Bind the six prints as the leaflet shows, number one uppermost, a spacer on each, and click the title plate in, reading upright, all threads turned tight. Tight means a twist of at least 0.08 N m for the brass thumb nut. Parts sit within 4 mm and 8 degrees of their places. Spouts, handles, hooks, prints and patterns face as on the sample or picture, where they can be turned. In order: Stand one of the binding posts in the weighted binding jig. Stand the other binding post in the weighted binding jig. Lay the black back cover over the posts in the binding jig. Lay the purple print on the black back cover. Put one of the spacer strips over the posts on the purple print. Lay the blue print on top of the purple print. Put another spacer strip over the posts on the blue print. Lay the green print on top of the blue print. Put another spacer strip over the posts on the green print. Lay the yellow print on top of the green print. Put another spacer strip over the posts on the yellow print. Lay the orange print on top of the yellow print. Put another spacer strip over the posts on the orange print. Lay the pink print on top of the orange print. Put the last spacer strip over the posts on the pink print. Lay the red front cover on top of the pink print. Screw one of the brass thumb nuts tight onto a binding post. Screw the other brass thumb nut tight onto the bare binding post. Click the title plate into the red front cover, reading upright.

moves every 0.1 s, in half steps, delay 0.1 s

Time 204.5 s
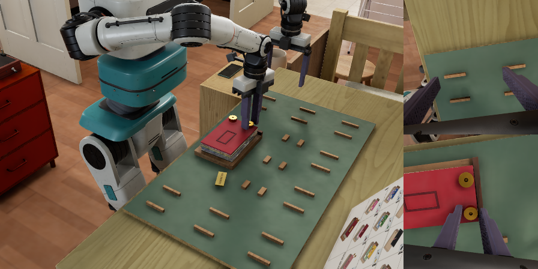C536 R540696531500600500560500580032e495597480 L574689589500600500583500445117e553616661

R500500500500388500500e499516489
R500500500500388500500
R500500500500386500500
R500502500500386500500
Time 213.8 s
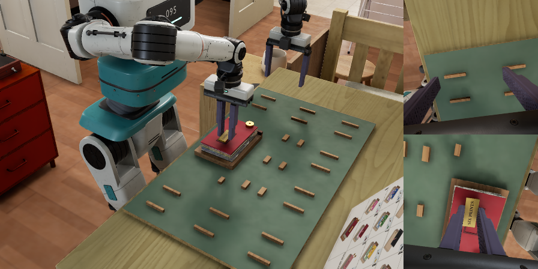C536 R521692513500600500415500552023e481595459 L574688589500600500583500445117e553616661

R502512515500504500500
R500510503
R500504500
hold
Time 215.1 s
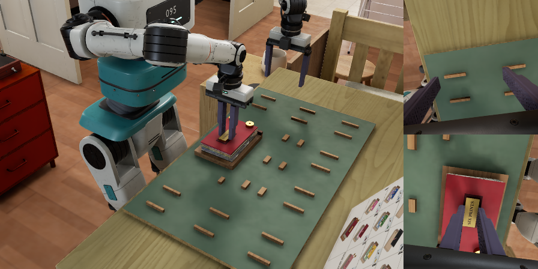C536 R522697517500600500417500556023e483598460 L574689589500600500583500445117e553616661

R500504500
hold
hold
R500504500500500500510
R500504500500500500508
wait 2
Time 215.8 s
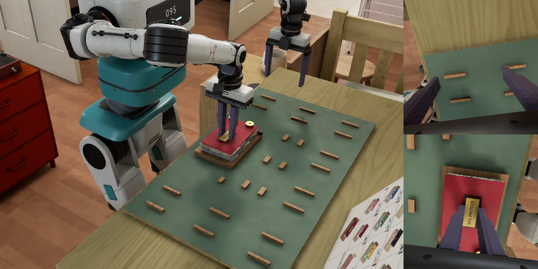C536 R521697517500600500417500556029e483598460 L574689589500600500583500445117e553616661

hold
hold
R500496500
R499486499
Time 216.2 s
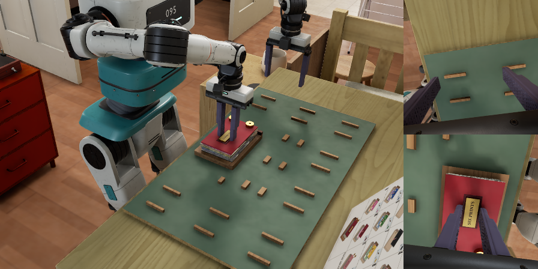C536 R521697517500600500417500556031e483598460 L574689589500600500583500445117e553616661

R499482499500500500469
hold
hold
hold
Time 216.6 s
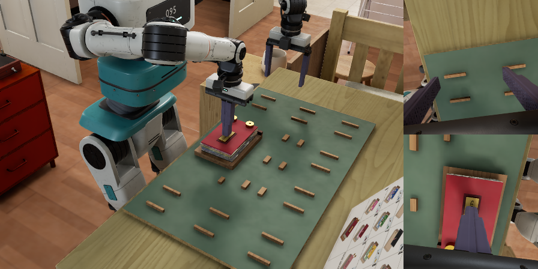C536 R521695517500600500417500556000e482597460 L574689589500600500583500445117e553616661

R500504500
R500508500
R500510500
R501510501
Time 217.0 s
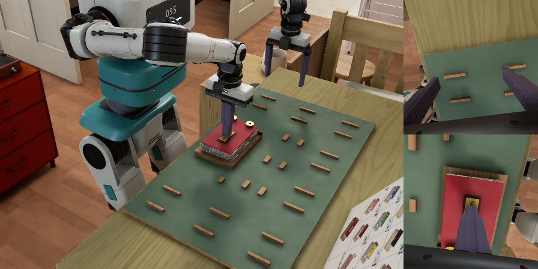C536 R521696517500600500417500556000e483598460 L574689589500600500583500445117e553616661

R501506501
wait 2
R500514500
R500520500
R500526500
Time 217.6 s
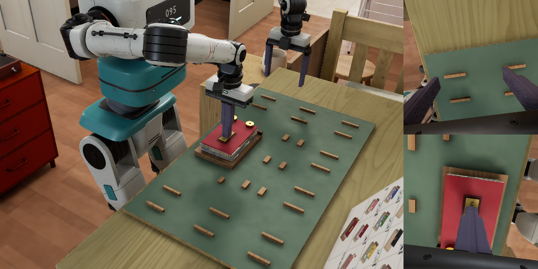C536 R521696517500600500417500556000e483598460 L574688589500600500583500445117e553616661

R500530500
R500534500
R501534501
R501536501
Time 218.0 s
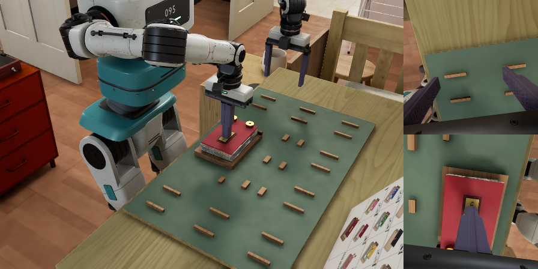C536 R521696517500600500417500556000e483598460 L574688589500600500583500445117e553616661

R501534501
R501526501
R501518501
R501512501500500500500
R501506501
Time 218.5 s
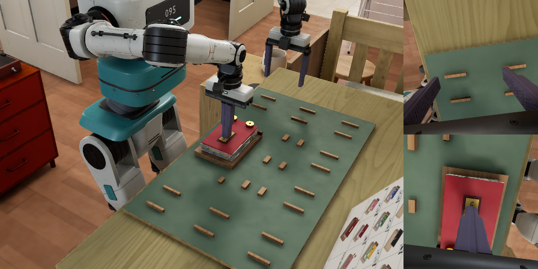C536 R521696517500600500417500556000e483598460 L574689589500600500583500445117e553616661

R501504501
hold
hold
R501492501
R500476500500500500540
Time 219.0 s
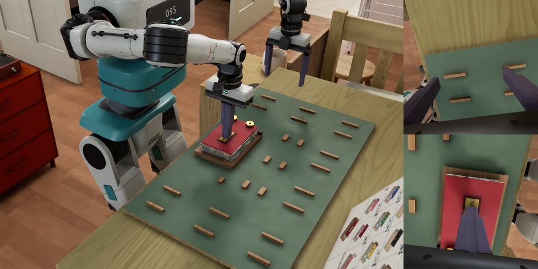C536 R521696517500600500417500556000e483598460 L574688589500600500583500445117e553616661

R499452499500500500540
R494436495500500500540
R485436478500500500540
R469448456500500500540e447468466
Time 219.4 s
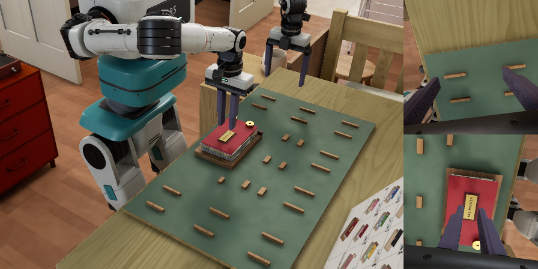C536 R520683515500600500417500556044e478592457 L574689589500600500583500445117e553616661

R456468436500500500540e431478454
R447484425500500500540e419490446
R445494421500500503526
R446498422
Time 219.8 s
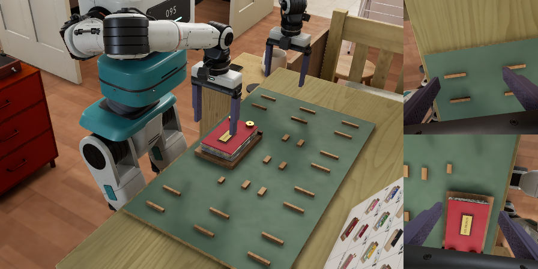C536 R509678499501600500417500556110e460589446 L574688589500600500583500445117e553616661

R453502433499500501500
R462502447
R473500462
R483500477
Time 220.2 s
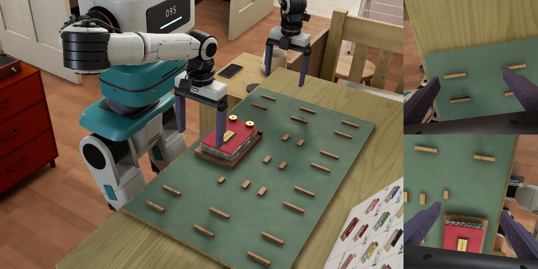C536 R500679488500600500417500556110e447591440 L574688589500600500583500445117e553616661

R494500489
hold
hold
hold
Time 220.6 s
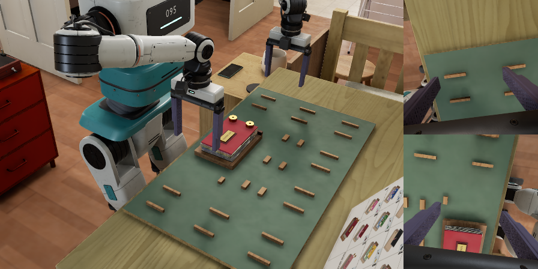C536 R499678486500600500417500556110e444592439 L574689589500600500583500445117e553616661

hold
hold
hold
hold
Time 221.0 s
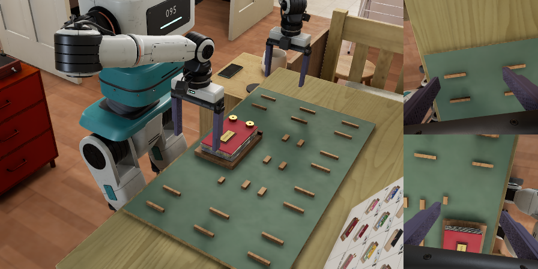C536 R499678486500600500417500556110e444592439 L574689589500600500583500445117e553616661

hold
hold
hold
hold
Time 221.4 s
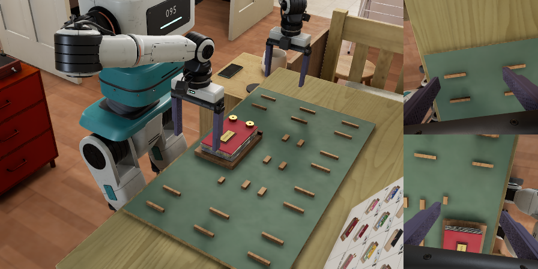C536 R499678486500600500417500556110e444592439 L574689589500600500583500445117e553616661

done
